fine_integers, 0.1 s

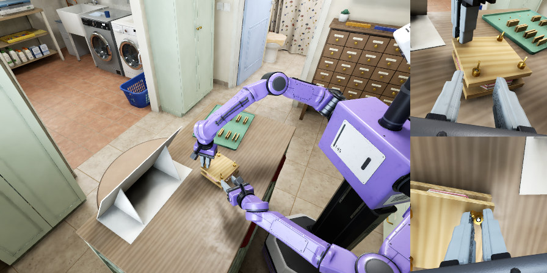R 636 -223 74, -1 0 -100, 84 -54 -1, 14. L 565 -92 89, 20 -91 -37, -98 -22 0, 40. Base. Camera 771 449 868, -14 -73 -67, -98 20 -1
63609,-22317,7383,-27544,-15016,67,1435,56478,-9174,8907,16717,-13453,11326,3993,0,0,0

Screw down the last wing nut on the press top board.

63627,-22319,7864,-27537,-15030,65,1435,56613,-9608,8789,16718,-13454,11326,3993,3,2,3
